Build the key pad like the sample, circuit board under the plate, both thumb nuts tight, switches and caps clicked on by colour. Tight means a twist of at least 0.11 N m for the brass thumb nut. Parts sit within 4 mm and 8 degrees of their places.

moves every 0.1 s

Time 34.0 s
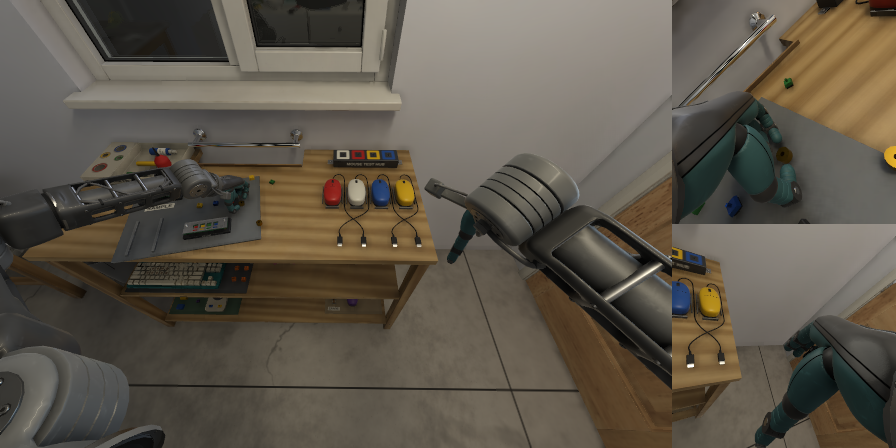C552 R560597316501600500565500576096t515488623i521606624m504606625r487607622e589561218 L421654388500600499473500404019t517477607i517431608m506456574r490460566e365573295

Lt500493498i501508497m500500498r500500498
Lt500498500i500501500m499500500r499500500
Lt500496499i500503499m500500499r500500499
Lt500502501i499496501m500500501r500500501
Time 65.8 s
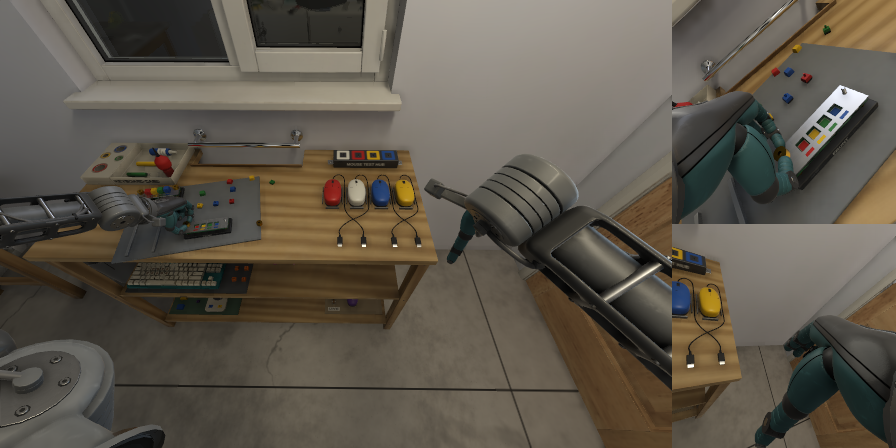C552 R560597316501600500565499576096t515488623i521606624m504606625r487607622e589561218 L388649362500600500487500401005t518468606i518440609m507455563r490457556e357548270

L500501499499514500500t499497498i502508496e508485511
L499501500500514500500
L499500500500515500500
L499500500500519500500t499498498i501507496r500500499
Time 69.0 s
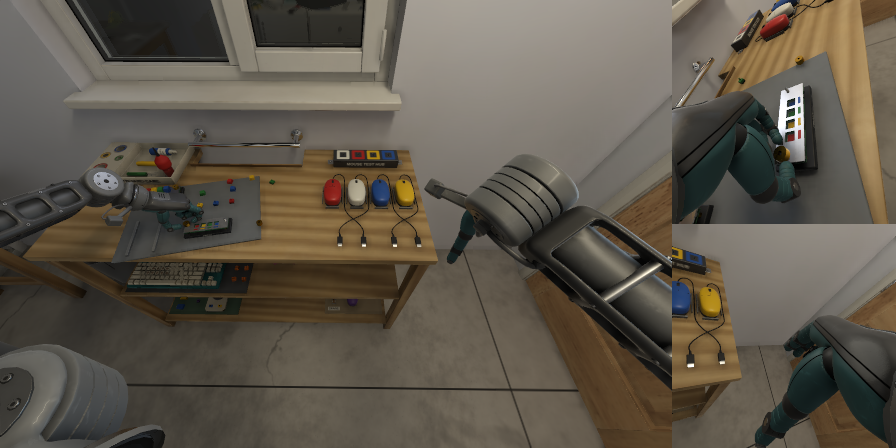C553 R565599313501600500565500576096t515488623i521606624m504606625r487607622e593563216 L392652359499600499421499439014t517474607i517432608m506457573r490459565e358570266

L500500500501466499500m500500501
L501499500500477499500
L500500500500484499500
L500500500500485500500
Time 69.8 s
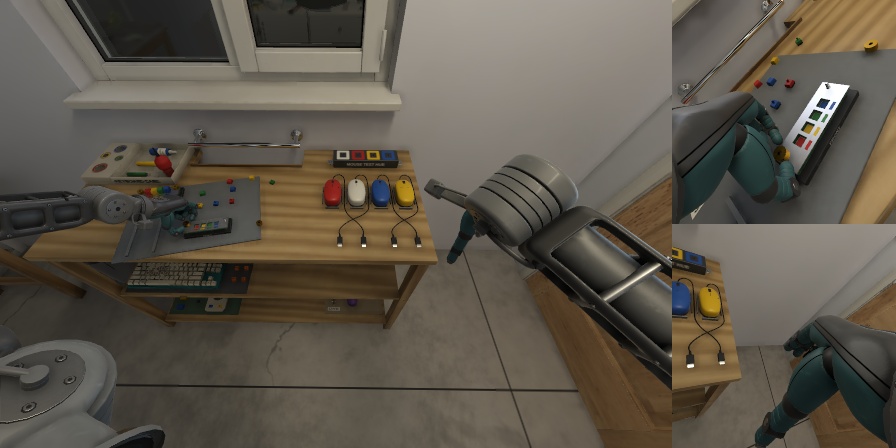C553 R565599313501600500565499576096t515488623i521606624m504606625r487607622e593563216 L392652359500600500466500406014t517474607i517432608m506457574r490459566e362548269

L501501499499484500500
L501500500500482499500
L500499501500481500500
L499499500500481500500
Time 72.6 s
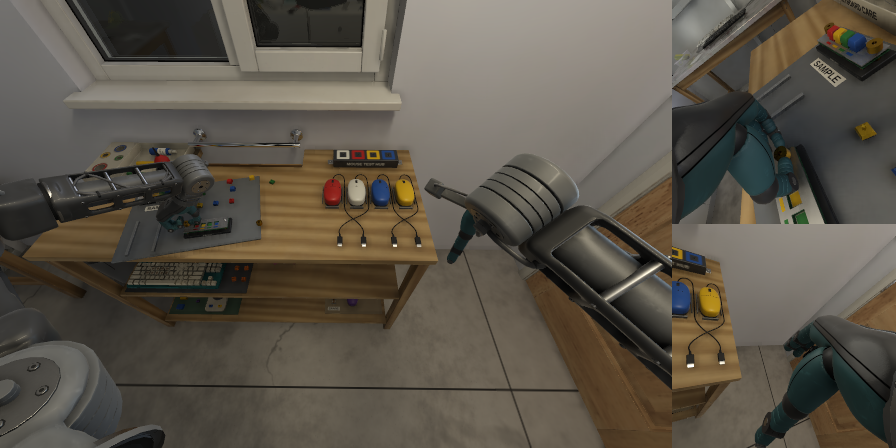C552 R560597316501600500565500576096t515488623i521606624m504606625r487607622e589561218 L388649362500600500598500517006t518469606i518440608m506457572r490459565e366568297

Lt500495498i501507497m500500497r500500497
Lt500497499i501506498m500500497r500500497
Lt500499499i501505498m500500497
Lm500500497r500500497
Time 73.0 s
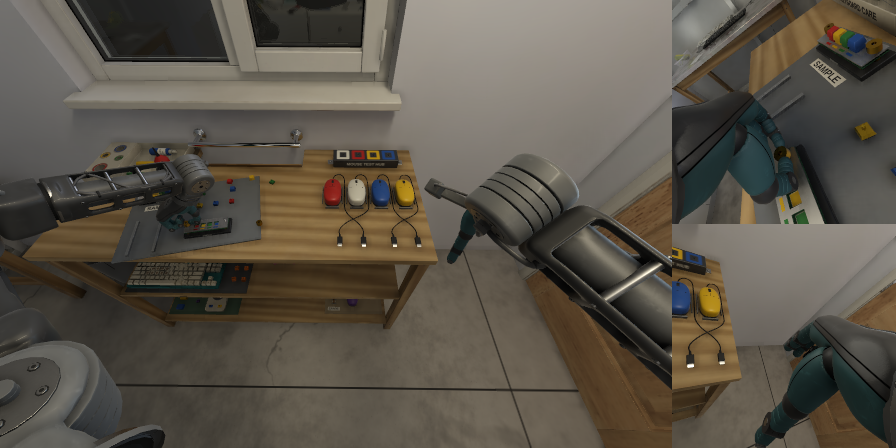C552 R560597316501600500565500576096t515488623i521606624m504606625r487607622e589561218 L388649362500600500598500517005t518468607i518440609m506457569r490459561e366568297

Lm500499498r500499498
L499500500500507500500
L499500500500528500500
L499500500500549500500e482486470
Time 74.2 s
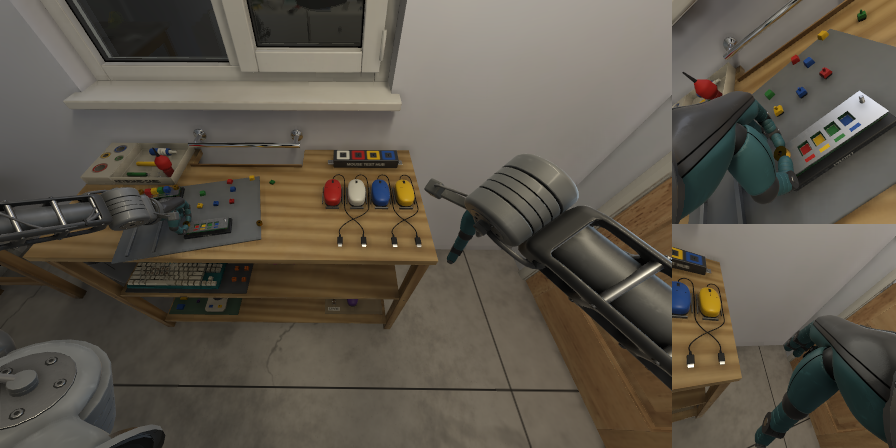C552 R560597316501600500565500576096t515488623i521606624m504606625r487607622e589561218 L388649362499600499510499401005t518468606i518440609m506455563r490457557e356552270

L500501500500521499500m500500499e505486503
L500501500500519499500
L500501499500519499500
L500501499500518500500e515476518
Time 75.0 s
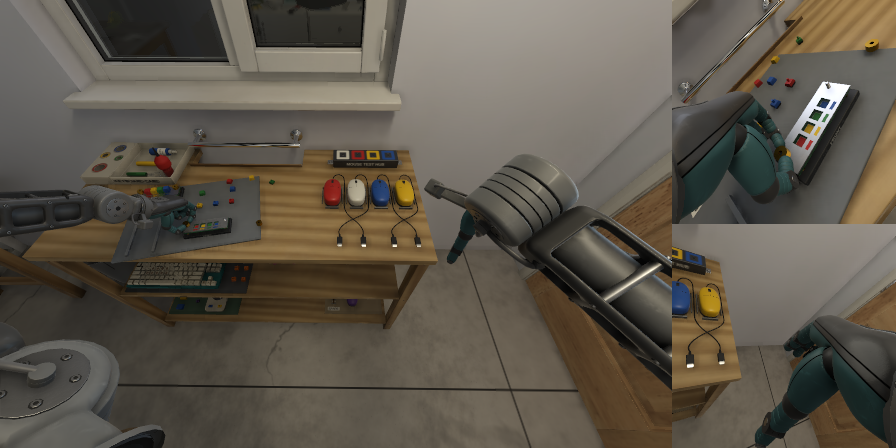C552 R560597316501600500565500576096t515488623i521606624m504606625r487607622e588561218 L388649362500600499462499407005t519468606i518440608m506455562r490457556e358546273

L500500500500512500500e490523490
L500500500500512500500t498498499i500506497
L500500500500513500500t498500499i500505497m500501501r500501501e494517494
L500500500500513500500m500501503
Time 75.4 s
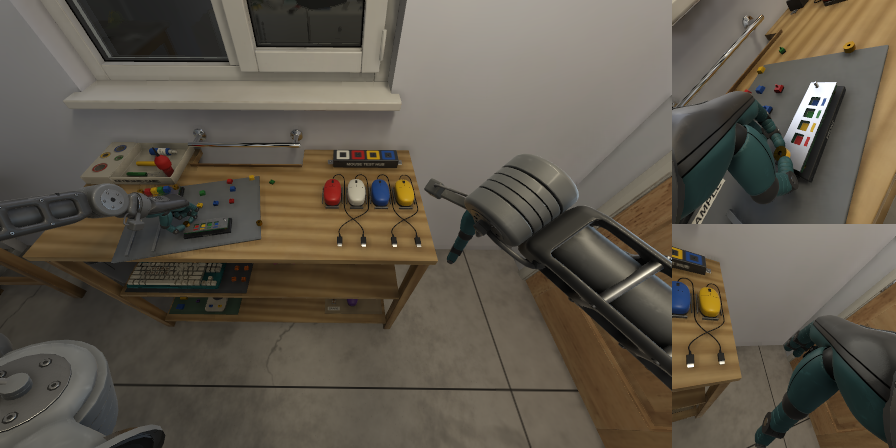C553 R565599313501600500565500576096t515488623i521606624m504606625r487607622e593563216 L392652359500600500447499415006t518468606i518440608m506455563r490457557e359556266

L500500501500514500500r500501502
L500500500500524500500m500500502
L500499500500537500500i501504498
L500499500500547500500
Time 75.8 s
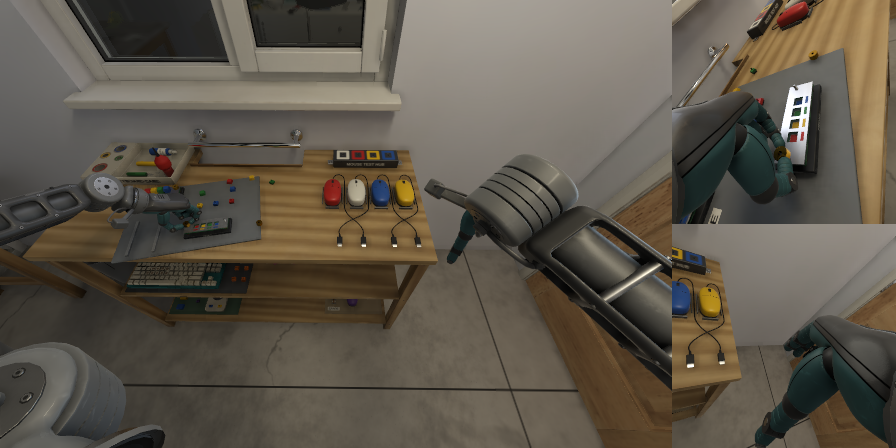C553 R565599313501600500565500576096t515488623i521606624m504606625r487607622e593563216 L392652359500600499425499434006t517469606i518441608m506456566r490458558e358567266

L500499500500553500500t500498499i501505498m500500501
L500500500500556500500t500497499i501506497m501500500
L500500500500558500500m500500499r500500499
L500500500500558500500t499496498i501507496m500499498r500499498
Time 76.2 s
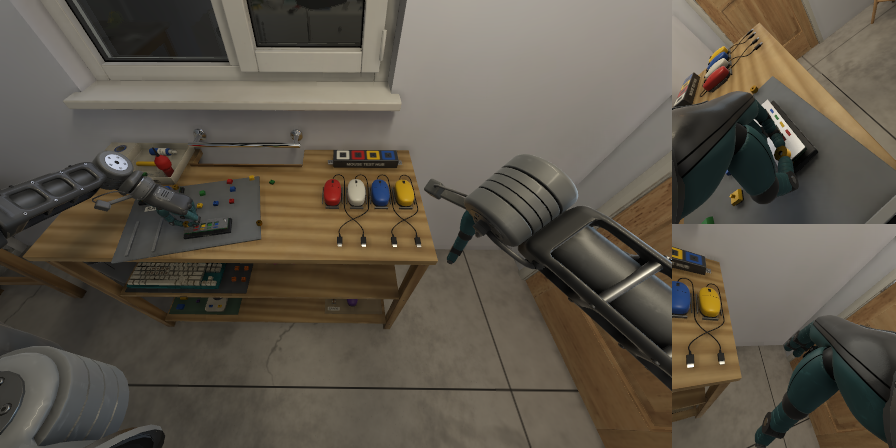C553 R565599313501600500565499576096t515488623i521606624m504606625r487607622e593563216 L393652359500600500400500503005t518468606i518441608m507456566r490458558e363575281

L499500500500557500500m500499498
L499500500500545500500i502508496m500500498
L499500500499525501500
Lm500500499
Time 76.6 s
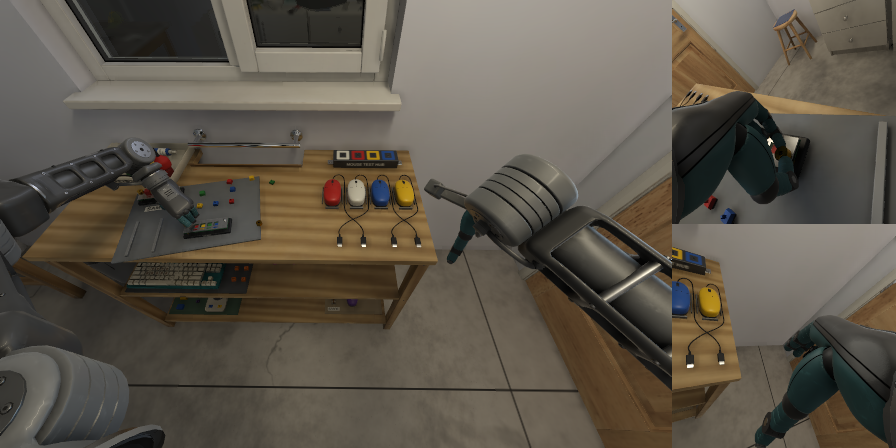C553 R565599313501600500565499576096t515488623i521606624m504606625r487607622e593563216 L393652359500600500420501560005t518468607i519441608m506455563r490457557e371575294

L499500499t499498498i501506497
Lt499497498
Lt499496498i501508496r500500499
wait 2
Lt499496497
Re500499500 L499500500500499500500t499497498i501506496e498505497
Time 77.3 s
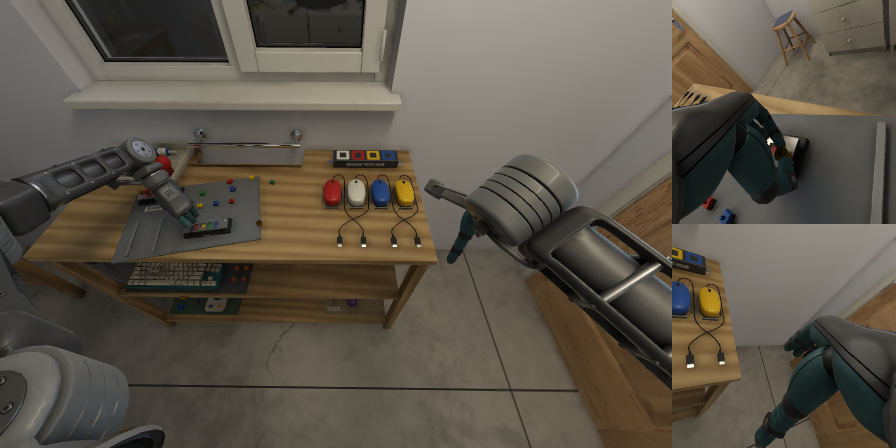C553 R565599313501600500565499576096t515488623i521606624m504606625r487607622e593563216 L393652359500600499420500560005t518468607i519441609m507455563r490457556e371575295

L499500500500490500500t500499499i500503499
L500500500500477500500t500501500i500499500
L499500500500461500500t500503500i500497500
L500500500501448500500t500505500i500495500
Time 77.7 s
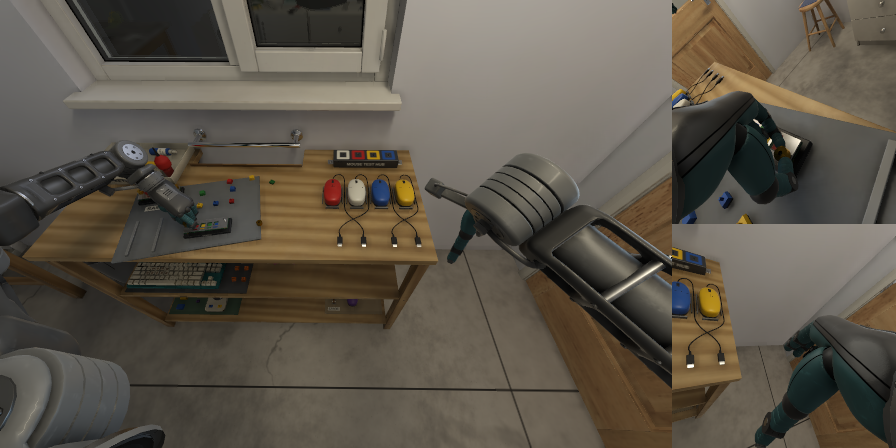C552 R560597316501600500565499576096t515488623i521606624m504606625r487607622e589561218 L388650362499600499406500535008t517469607i518439609m507455563r490457556e362574292

L500500500501441500500t500508501i499492499m500501505r500502504
L500500500500439500500t500503500i499494499m500502507r500503506e478494447
L500499501500442500500i499498499m500502507r500502508
L500499500501446500500m500500506
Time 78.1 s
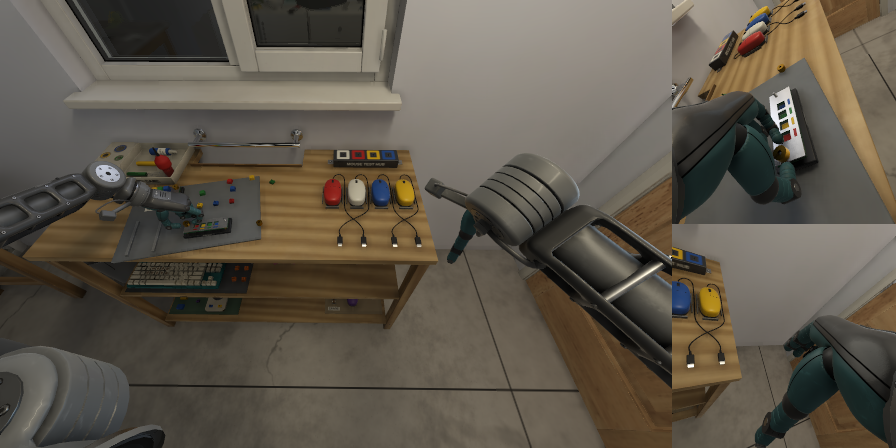C552 R560597316501600500565500576096t515488623i521606624m504606625r487607622e589561218 L388650362499600498410498457015t518475607i517432608m507457569r490460562e354572273

L500499500501455500500r500500504
L500499500501466499500m500499503
L500500500501474499500
L500500500500477500500
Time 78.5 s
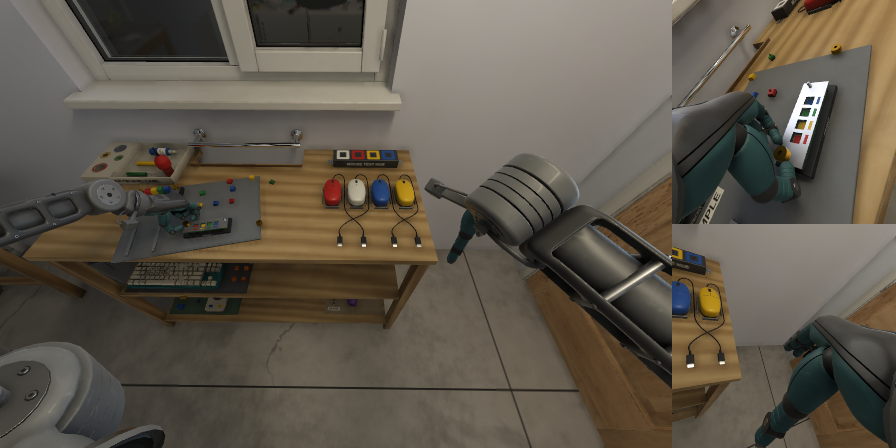C552 R560597316501600500565500576096t515488623i521606624m504606625r487607622e589561218 L387649363500600499443499418015t518474607i517432607m507456574r490460566e353561267

L500500500500478500500
L500500500500479500500
L499500500500481500500
L501501498500484500500e518467520
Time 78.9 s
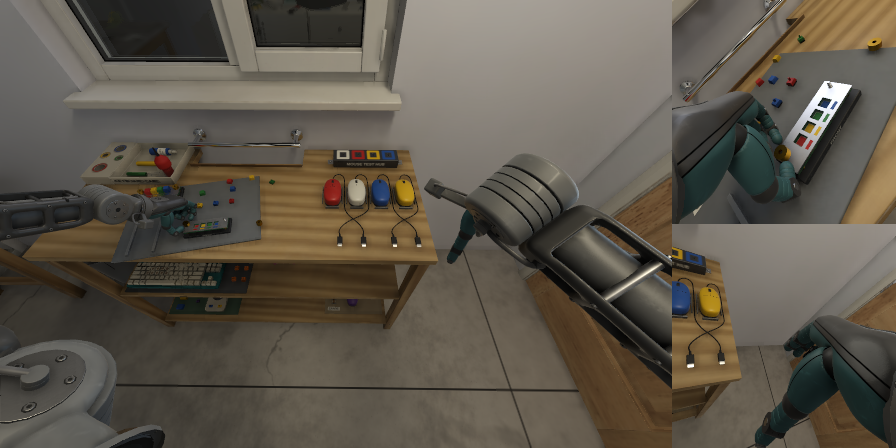C552 R560597316501600500565499576096t515488623i521606624m504606625r487607622e589561218 L387649363499600499468499405015t518474607i517432607m507456574r490460566e358545273

L501501499500486499500e510482510
L501500499500486499500e499501498
L499500500500485500500
L500500500500485500500e491515491
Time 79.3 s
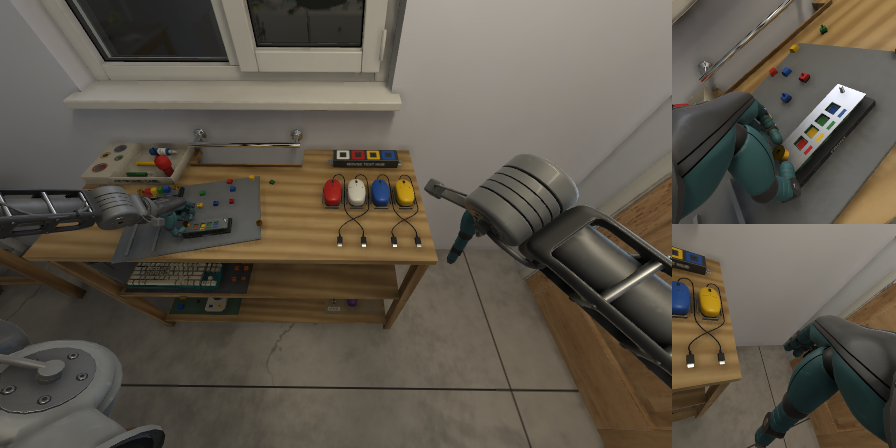C552 R560597316501600500565500576096t515488623i521606624m504606625r487607622e589561218 L388649362500600500484500401015t518474607i517432607m507456574r490460566e359544274

L500500501500486500500
L500500501500486500500
L500500500500480500500
L500500499499463501500
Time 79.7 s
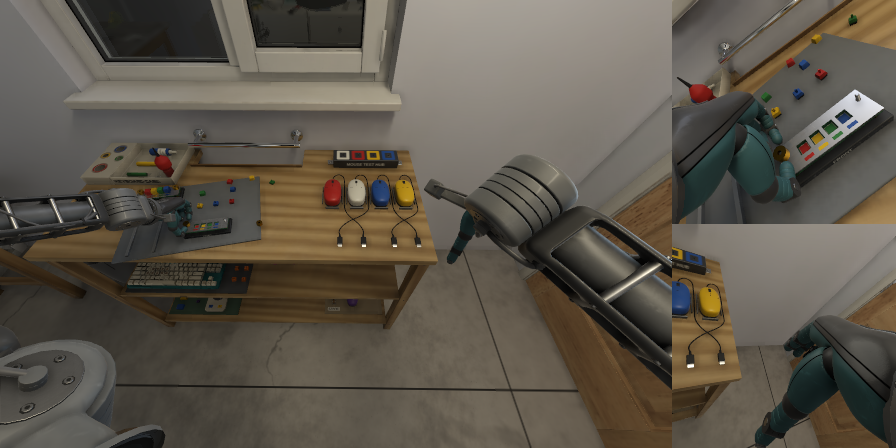C553 R565600313501600500565500576096t515488623i521606624m504606625r487607622e593563216 L392652359500600500505500400015t518474607i517432607m507456574r490460566e361551268

L500500500499448501500
L500499501500441501500
L500499500500439501500
L500500499500439501500
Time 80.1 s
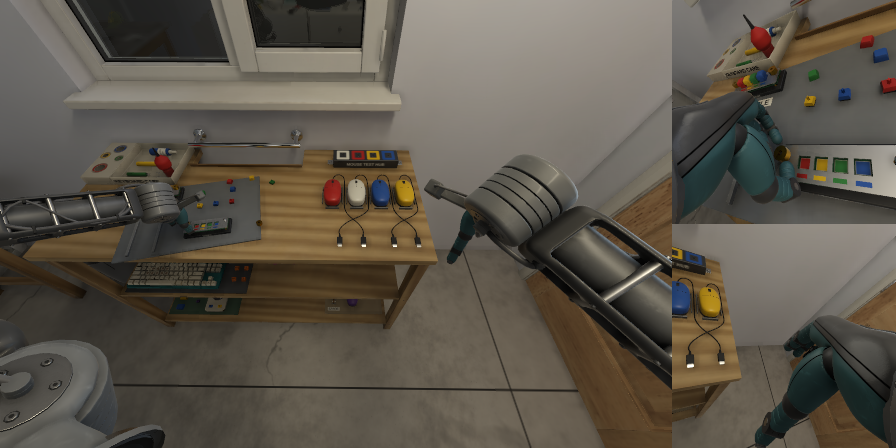C553 R565599313501600500565499576096t515488623i521606624m504606625r487607622e593563216 L392652359500600500568499426015t518474607i517432607m507456574r490460566e362560278

L500500499499439501500
L500500500499439501500
L501500500499448501500
L501500499499469501500
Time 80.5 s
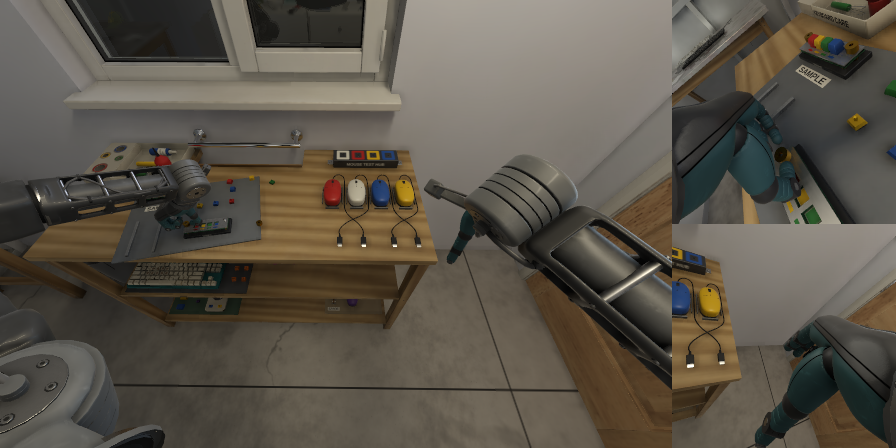C553 R565599313501600500565499576096t515488623i521606624m504606625r487607622e593563216 L392651359500600500600500500015t518474607i517432607m507456574r490460566e370569292

hold
hold
hold
Lt500497500i500503500
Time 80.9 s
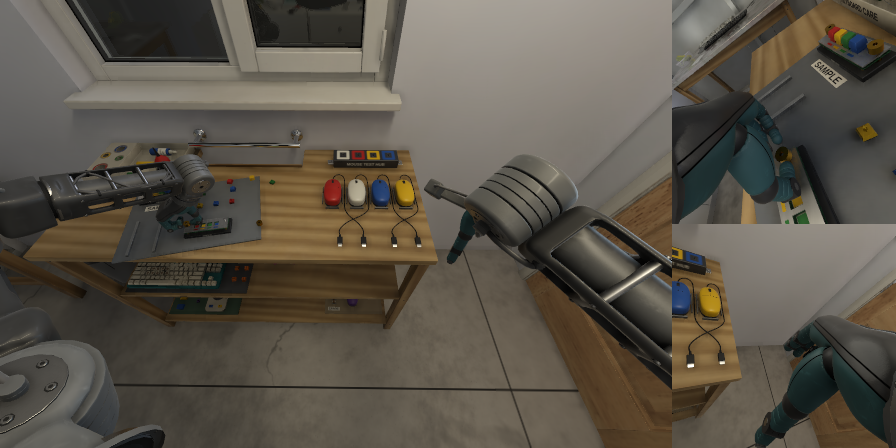C553 R565600313501600500565500576096t515488623i521606624m504606625r487607622e593563216 L392651359500600500598501518015t518474607i517432607m507456574r490460566e371569294

L501501500t500495500i501505501
Li501505500
L500501500i501505500
Lt500498500i500505500
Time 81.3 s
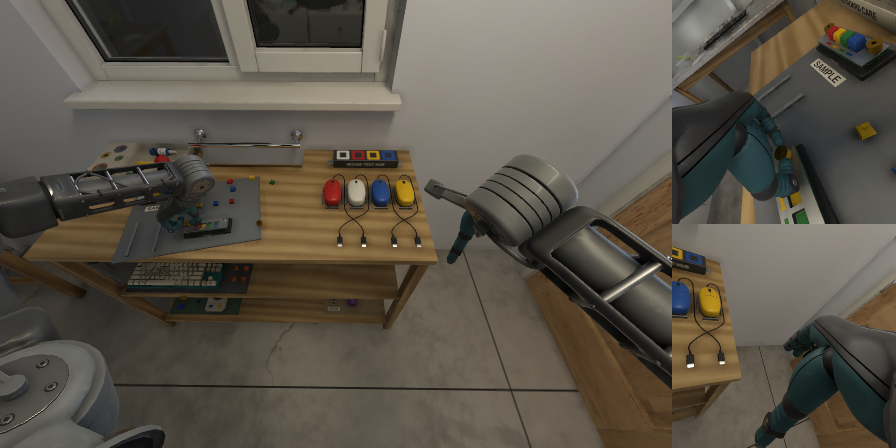C553 R565599313501600500565500576096t515488623i521606624m504606625r487607622e593563216 L392652359500600500598500518008t518470607i518437608m507456574r490460566e371569294

Li500505500
Lt500500499i500502499
Lt501492496i502508495m500500498r500500498
Lt502484491i503514490m500500497r500500497
Lt502482490i504517489m500500497r500500497
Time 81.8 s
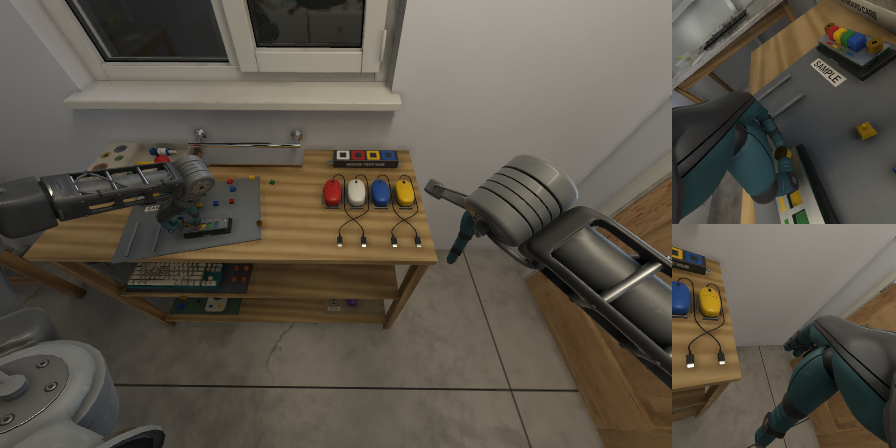C553 R565600313501600500565500576096t515488623i521606624m504606625r487607622e593563216 L392652358500600499598500518005t518468606i519441608m507456572r490460564e371569294

Lm500500497r500500497
Lt502481489i503519488m500500497r500500497
L500501499m500500497r500500497
Lm500500497r500500497
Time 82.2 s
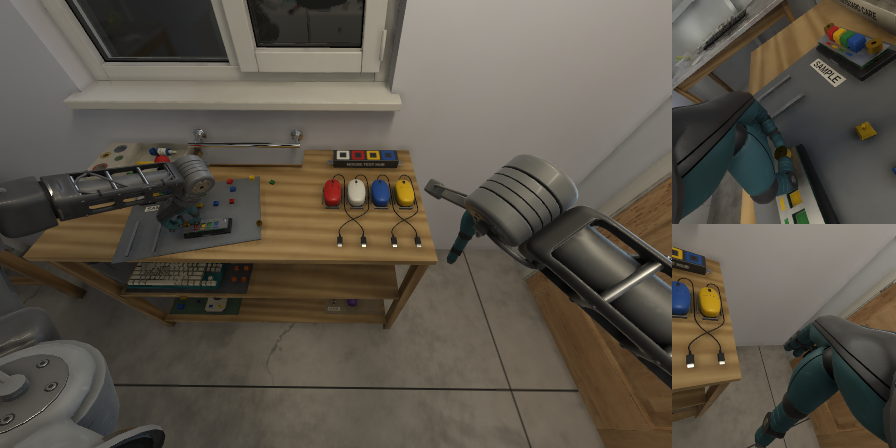C553 R565599313501600500565500576096t515488623i521606624m504606625r487607622e593563216 L392652359500600500598500517005t518468607i518440608m507456568r490460560e371569294

hold
Lt502481489m500500497r500499498
hold
Lm500500497r500499499
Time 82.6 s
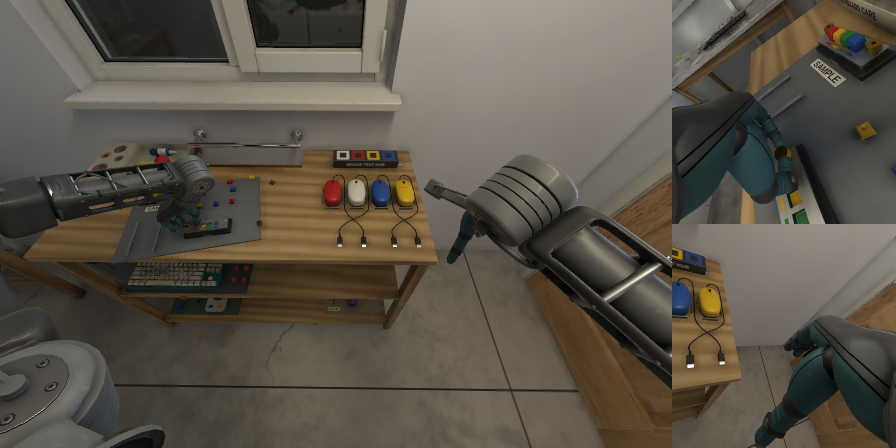C553 R565599313501600500565499576096t515488623i521606624m504606625r487607622e593563216 L392652359500600500598500517005t518468607i518440608m507456565r490459557e371569294

L500501499500501499500
Lm500499498r500499499
L500501499500501500500
hold
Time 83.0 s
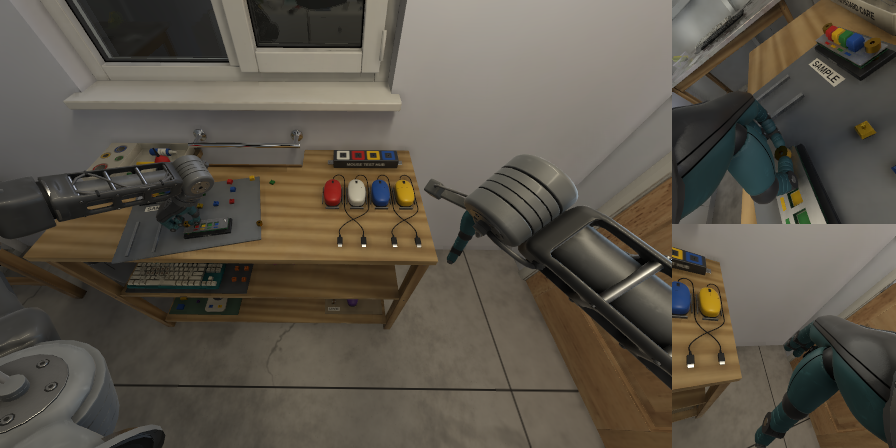C553 R565599313501600500565500576096t515488623i521606624m504606625r487607622e593563216 L392652359500600500599500516005t518468607i518440608m507455562r490458556e370569294

hold
L500501499500504500500
L500502499500515500500
L499502500500525499500
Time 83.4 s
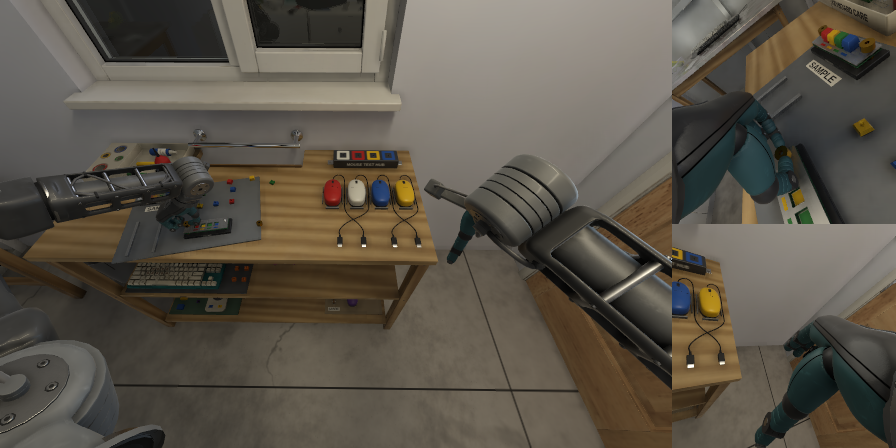C553 R565599314501600500565499576096t515488623i521606624m504606625r487607622e593563216 L392652359500600500600500508005t518468607i518440608m507455562r490458556e370568293

L499502500500529499500
L499502500500530500500
L499502500500530500500
L499502500500531500500
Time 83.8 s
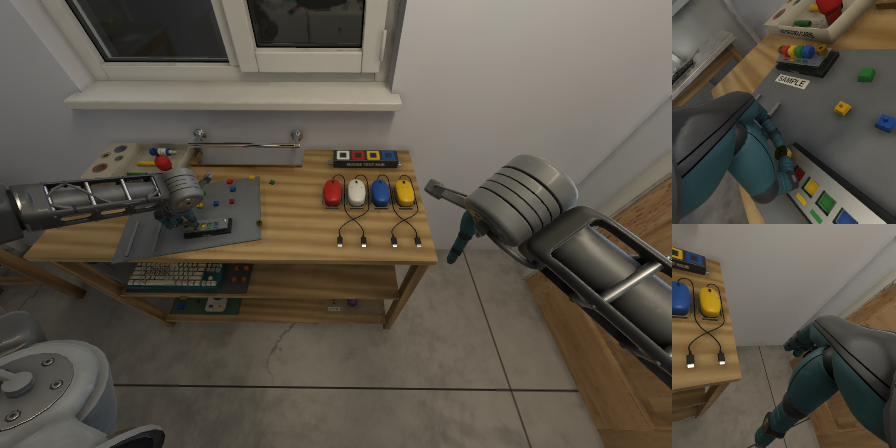C553 R565600313501600500565500576096t515488623i521606624m504606625r487607622e593563216 L392652359500600499597500474005t518468607i518440608m507455562r490458556e366564286

L499502500501531500500
L499501500501530500500
L500502500500530499500
L500502500500528499500
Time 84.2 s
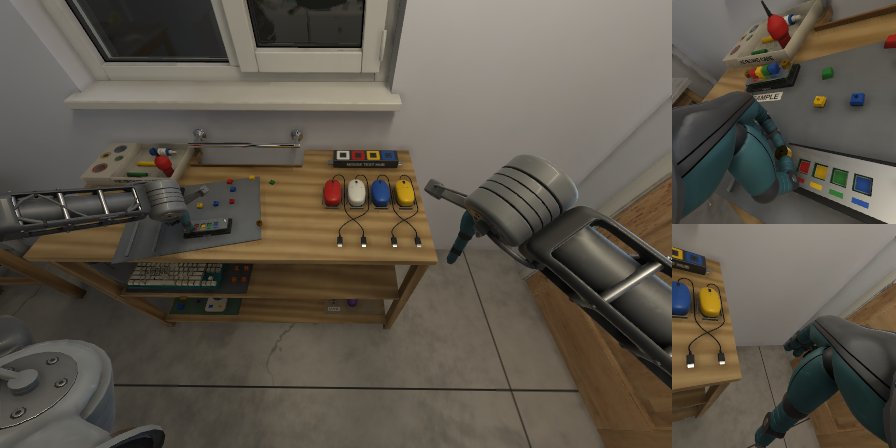C553 R565600313501600500565500576096t515488623i521606624m504606625r487607622e593563216 L391652359500600500575500434005t519468607i518440608m507455562r490458556e363558278

L500502499500521500500
L500502499500514500500
L500500500500498500500
hold
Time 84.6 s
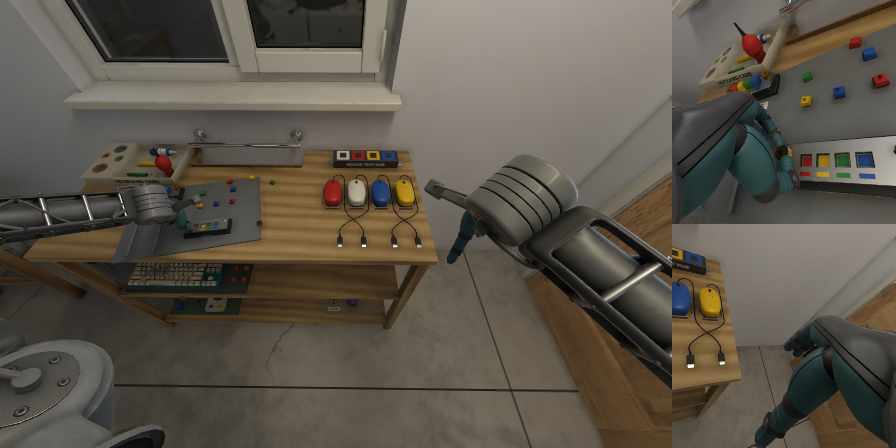C553 R565600313501600500565500576096t515488623i521606624m504606625r487607622e593563216 L391652359500600500562499422005t519468607i518440608m507455562r490458556e362556275

hold
hold
hold
L500500500500502500500
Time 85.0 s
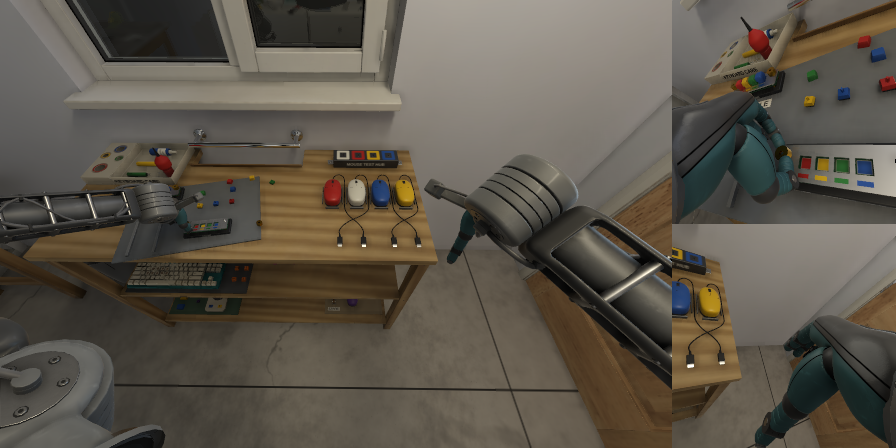C553 R565599313501600500565499576096t515488623i521606624m504606625r487607622e593563216 L391651359500600500565500424005t519468607i518441608m507455562r490458556e363556276

L500501500500512500500
L500502500500522499500
L500503500500529499500
L500503500500529500500
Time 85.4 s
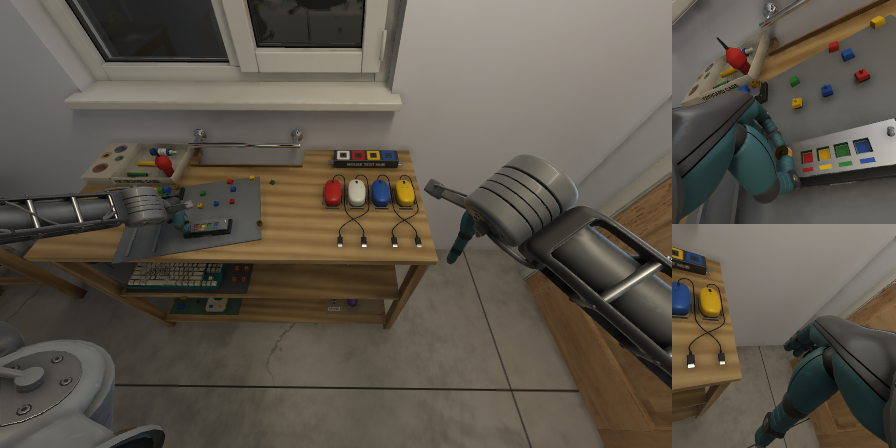C553 R565600313501600500565500576096t515488623i521606624m504606625r487607622e593563216 L391652359501600499541499409005t520468607i518440608m507455562r490458556e362553272

L501502500501523500500t498481489i504520487r499499499
L501502500501516500500
L501502500500512500500
L500500500500497500500
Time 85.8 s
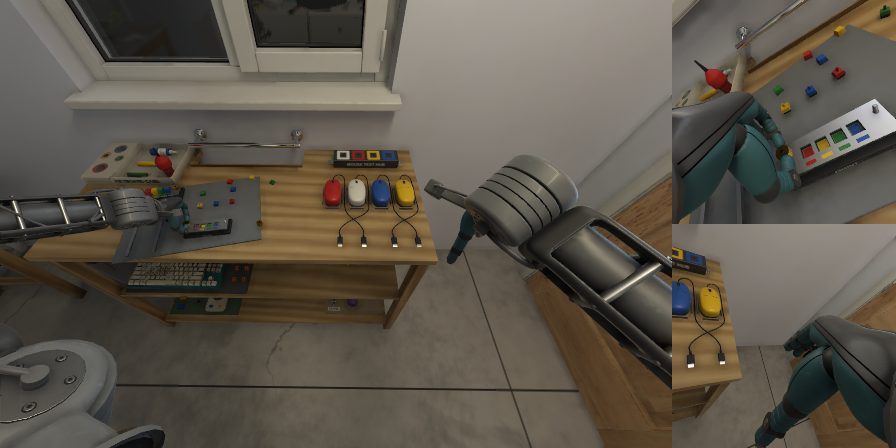C553 R565600313501600500565500576096t515488623i521606624m504606625r487607622e593563216 L391651360500600500521500402005t521468607i518440608m507455562r489457555e362550270

hold
hold
hold
hold
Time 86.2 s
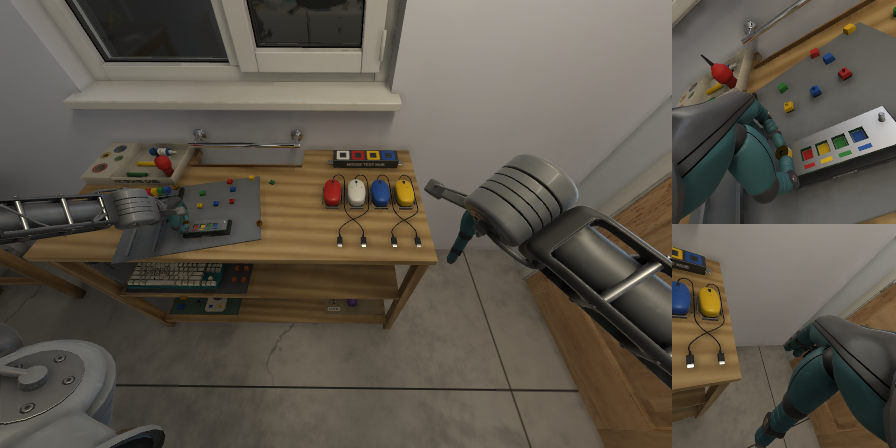C553 R565599313501600500565499576096t515488623i521606624m504606625r487607622e593563216 L391651360500600500529500404005t519468607i519441609m507455562r489457555e362551270

L501501499500503500500
L501502499500512500500
L500503499500521500500
L500503499500526500500
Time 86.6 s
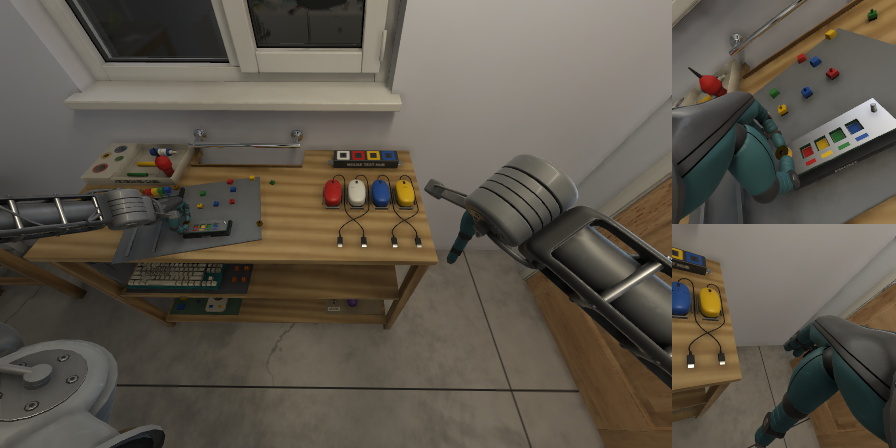C553 R565599314501600500565499576096t515488623i521606624m504606625r487607622e593563216 L391651360500600500511500401005t520468607i518440608m507455562r489457555e363549270

L500503499500527500500
L500503499500528499500
L500502500500528499500t497481489i504520486
L500502499500527500500
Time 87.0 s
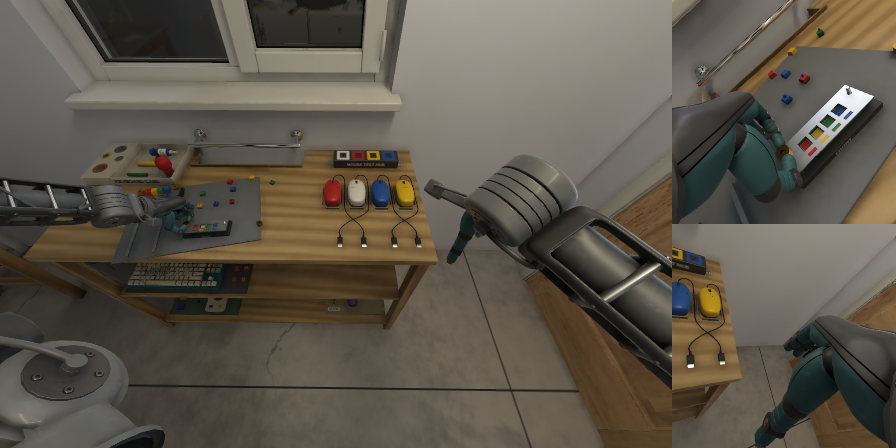C553 R565600314501600500565499576096t515488623i521606624m504606625r487607622e593563216 L391651360501600500476500403005t522468607i518440609m507455562r489457555e370538277

L501500499500493500500
hold
L501501498t494481489i505521485
hold
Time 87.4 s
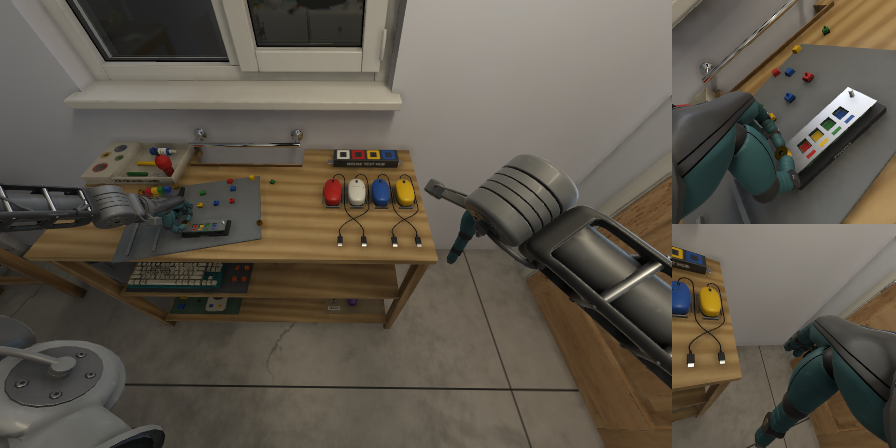C553 R565599314501600500565500576096t515488623i521606624m504606625r487607622e593563216 L391651360501600500486500401005t519468607i518440609m507455562r489457555e367541274

hold
L502500499t498489494i503513492e508489508
L502499499t500499500i500501500
Lt500502500i499498500
